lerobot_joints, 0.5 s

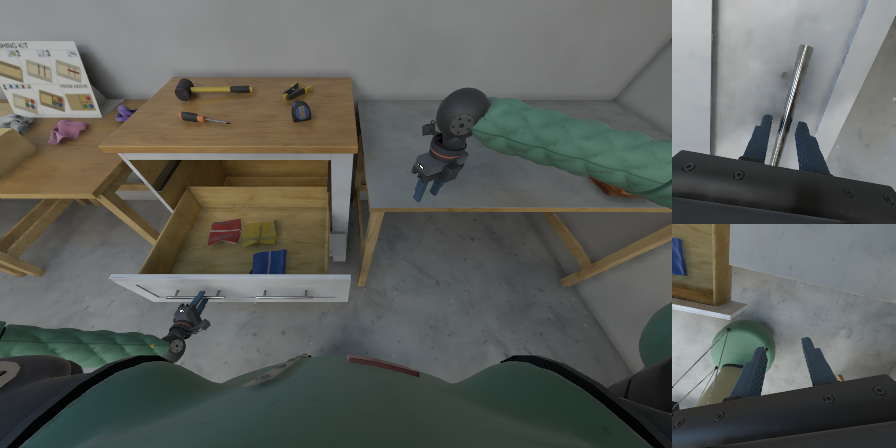R joints 74 61 -74 134 86 -97 47, 552 -236 948, -1 0 -100, 42 -91 0, 44. L joints 39 73 -118 107 -65 -65 56, 432 525 489, 93 0 -38, -38 -1 -93, 30. Torso joints 619. Base. Head 0 53. Camera 133 2 1370, 60 0 -80, 0 -100 0
{"right_j1.pos": 74.4, "right_j2.pos": 60.8, "right_j3.pos": -73.6, "right_j4.pos": 134.0, "right_j5.pos": 86.4, "right_j6.pos": -97.2, "right_j7.pos": 47.0, "right_grip.pos": 40, "left_j1.pos": 39.3, "left_j2.pos": 73.3, "left_j3.pos": -118.4, "left_j4.pos": 106.7, "left_j5.pos": -65.0, "left_j6.pos": -65.2, "left_j7.pos": 55.8, "left_grip.pos": 27, "t1.pos": 618.7, "forward.pos": 0.0, "left.pos": 0.0, "turn_left.pos": 0.0, "pan.pos": 0.0, "tilt.pos": 52.7}

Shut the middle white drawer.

{"right_j1.pos": 74.4, "right_j2.pos": 60.8, "right_j3.pos": -73.6, "right_j4.pos": 134.0, "right_j5.pos": 86.4, "right_j6.pos": -97.2, "right_j7.pos": 47.0, "right_grip.pos": 40, "left_j1.pos": 39.1, "left_j2.pos": 73.3, "left_j3.pos": -118.4, "left_j4.pos": 106.6, "left_j5.pos": -65.2, "left_j6.pos": -65.9, "left_j7.pos": 55.4, "left_grip.pos": 21, "t1.pos": 618.7, "forward.pos": 0.0, "left.pos": 0.0, "turn_left.pos": 0.0, "pan.pos": -0.1, "tilt.pos": 52.6}
